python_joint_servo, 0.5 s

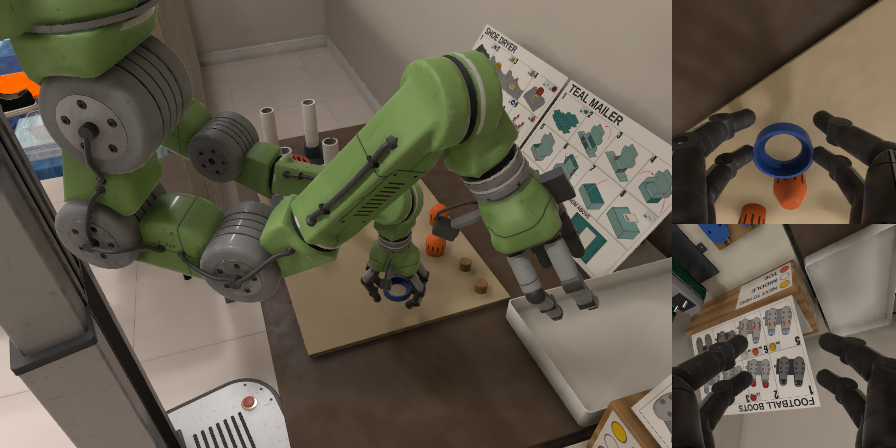R joints 39 -23 85 77 131 133 41, 448 -493 416, 44 -36 -82, 62 78 0, 60, tips 18 -38 147, 18 38 147, -18 38 147, -18 -38 147. L joints -46 18 35 32 27 -103 33, 451 -158 71, 6 6 -100, -69 72 0, 48, tips 18 32 147, 18 -32 147, -18 -34 147, -18 34 147. Torso joints 778. Base. Camera 64 -731 839, 33 69 -65, 88 -47 -6
right.servo_j([0.674, -0.394, 1.492, 1.346, 2.278, 2.328, 0.708])
right.gripper.move(0.060)
right.move_thumb(0.018, -0.038, 0.147)
right.move_index(0.018, 0.038, 0.147)
right.move_middle(-0.018, 0.038, 0.147)
right.move_ring(-0.018, -0.038, 0.147)
left.servo_j([-0.805, 0.317, 0.614, 0.560, 0.475, -1.795, 0.569])
left.gripper.move(0.048)
left.move_thumb(0.018, 0.032, 0.147)
left.move_index(0.018, -0.032, 0.147)
left.move_middle(-0.018, -0.034, 0.147)
left.move_ring(-0.018, 0.034, 0.147)
torso.move(0.778)
base.move(0.000, 0.000, 0.000)

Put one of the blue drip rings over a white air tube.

right.servo_j([0.675, -0.390, 1.488, 1.344, 2.280, 2.325, 0.710])
left.servo_j([-0.654, -0.230, 1.181, 0.820, 0.701, -2.219, 0.862])
left.gripper.move(0.046)
left.move_thumb(0.019, 0.031, 0.147)
left.move_index(0.018, -0.031, 0.146)
left.move_middle(-0.018, -0.019, 0.144)
left.move_ring(-0.018, 0.019, 0.143)
